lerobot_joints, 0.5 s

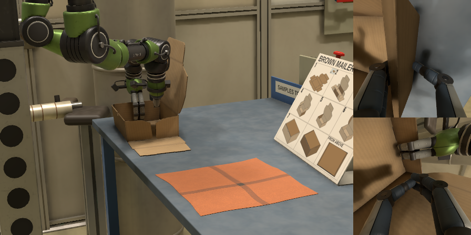R joints -38 -5 91 9 -75 -38, 390 126 100, 21 78 -59, 15 57 81, 0, tips 0 -2 143, 12 6 147, -12 5 147. L joints -1 -15 95 -23 -78 -91, 351 218 20, -3 -30 -95, 10 95 -31, 4, tips 0 8 141, 12 -14 145, -12 -13 145. Torso joints 784. Base. Camera -243 -1759 536, 34 91 -25, 93 -36 -4
{"right_j1.pos": -38.0, "right_j2.pos": -4.8, "right_j3.pos": 91.0, "right_j4.pos": 8.5, "right_j5.pos": -74.9, "right_j6.pos": -38.2, "right_grip.pos": 0, "right_thumb_x.pos": 0.0, "right_thumb_y.pos": -1.8, "right_thumb_z.pos": 143.3, "right_index_x.pos": 11.5, "right_index_y.pos": 5.8, "right_index_z.pos": 146.6, "right_middle_x.pos": -11.5, "right_middle_y.pos": 5.4, "right_middle_z.pos": 147.3, "left_j1.pos": -0.5, "left_j2.pos": -15.0, "left_j3.pos": 94.5, "left_j4.pos": -22.6, "left_j5.pos": -77.9, "left_j6.pos": -91.2, "left_grip.pos": 3, "left_thumb_x.pos": 0.0, "left_thumb_y.pos": 7.8, "left_thumb_z.pos": 141.2, "left_index_x.pos": 11.5, "left_index_y.pos": -13.7, "left_index_z.pos": 145.0, "left_middle_x.pos": -11.5, "left_middle_y.pos": -13.3, "left_middle_z.pos": 145.3, "t1.pos": 783.8, "forward.pos": 0.0, "left.pos": 0.0, "turn_left.pos": 0.0}

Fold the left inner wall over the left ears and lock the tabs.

{"right_j1.pos": -38.0, "right_j2.pos": -4.8, "right_j3.pos": 90.9, "right_j4.pos": 8.5, "right_j5.pos": -74.8, "right_j6.pos": -38.2, "right_grip.pos": 0, "right_thumb_x.pos": 0.0, "right_thumb_y.pos": -2.8, "right_thumb_z.pos": 144.7, "right_index_x.pos": 11.5, "right_index_y.pos": 4.0, "right_index_z.pos": 145.7, "right_middle_x.pos": -11.5, "right_middle_y.pos": 2.5, "right_middle_z.pos": 146.0, "left_j1.pos": -0.4, "left_j2.pos": -14.9, "left_j3.pos": 94.6, "left_j4.pos": -22.6, "left_j5.pos": -78.4, "left_j6.pos": -90.4, "left_grip.pos": 6, "left_thumb_x.pos": 0.0, "left_thumb_y.pos": 10.1, "left_thumb_z.pos": 141.2, "left_index_x.pos": 11.5, "left_index_y.pos": -14.8, "left_index_z.pos": 145.1, "left_middle_x.pos": -11.5, "left_middle_y.pos": -14.4, "left_middle_z.pos": 145.3, "t1.pos": 783.7, "forward.pos": 0.0, "left.pos": 0.0, "turn_left.pos": 0.0}
